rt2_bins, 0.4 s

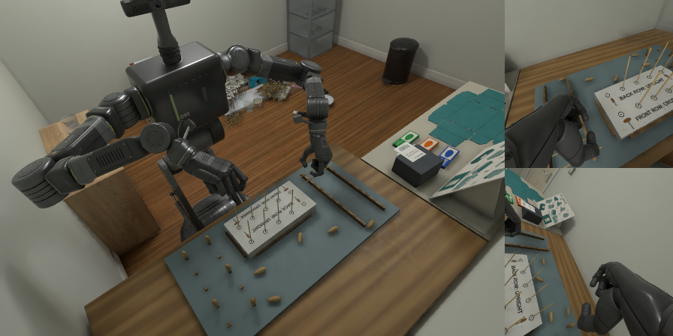R 489 -119 297, 33 5 -94, 74 61 29, 19, tips 16 23 106, 17 70 107, 6 44 74, -10 40 66, -21 39 59. L 430 215 88, -16 -43 -89, -99 8 14, 11, tips 17 -28 106, 18 -66 108, 7 -43 74, -10 -40 66, -21 -39 60. Base. Camera 929 -308 878, -59 35 -72, 60 80 -10

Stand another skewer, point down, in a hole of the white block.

0 128 128 128 128 128 128 203 128 128 128 128 128 128 128 128 128 128 128 128 128 128 128 126 148 117 185 130 127 225 128 128 128 128 128 128 128 128 128 128 128 128 128 128 128 128 128 128
